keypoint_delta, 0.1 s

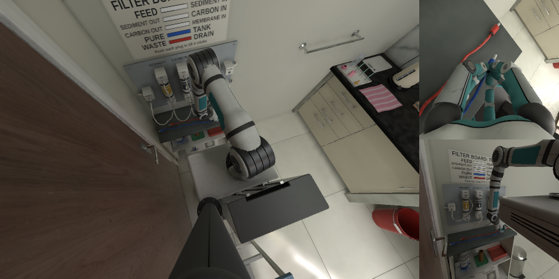R 86 957 583, 55 74 39, 32 25 -92, 10, tips 0 -13 146, 11 -4 146, 6 9 146, -8 13 147, -12 -6 146. Base. Camera 1013, 0 93 36, 100 0 0

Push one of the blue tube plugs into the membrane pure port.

R507496453483501512481498533t500504498i493503495m497495497r504492495l507505495 B500500500
